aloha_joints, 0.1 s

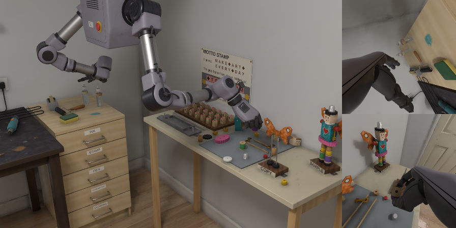R joints -18 30 106 -9 -70 112, 389 -499 966, 41 10 -91, 6 -99 -8, 10, tips 15 29 124, 22 64 125, 5 44 65, -12 41 57, -27 39 52. L joints -55 15 122 -47 -92 33, 22 484 1012, -69 59 -42, -71 -66 24, 96, tips 15 12 123, 26 -105 124, 5 -106 125, -16 -106 122, -40 -102 103. Torso joints 788. Base. Camera -752 -1592 1643, 51 78 -37, 83 -56 -3
[-0.962, 0.268, 2.136, -0.828, -1.610, 0.568, 1.00, 0.015, 0.012, 0.123, 0.026, -0.105, 0.124, 0.005, -0.106, 0.125, -0.016, -0.106, 0.122, -0.040, -0.102, 0.103, -0.322, 0.520, 1.853, -0.155, -1.216, 1.954, 0.11, 0.015, 0.029, 0.124, 0.022, 0.064, 0.125, 0.005, 0.044, 0.065, -0.012, 0.041, 0.057, -0.027, 0.039, 0.052, 0.788, 0.000, 0.000, 0.000]

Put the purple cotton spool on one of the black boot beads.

[-0.962, 0.267, 2.135, -0.830, -1.610, 0.567, 1.00, 0.015, 0.012, 0.123, 0.026, -0.105, 0.124, 0.005, -0.106, 0.125, -0.016, -0.106, 0.122, -0.040, -0.102, 0.103, -0.412, 0.779, 1.853, 0.043, -1.093, 2.012, 0.00, 0.017, 0.039, 0.122, 0.021, 0.054, 0.123, 0.005, 0.045, 0.063, -0.011, 0.041, 0.057, -0.027, 0.039, 0.052, 0.788, 0.000, 0.000, 0.000]
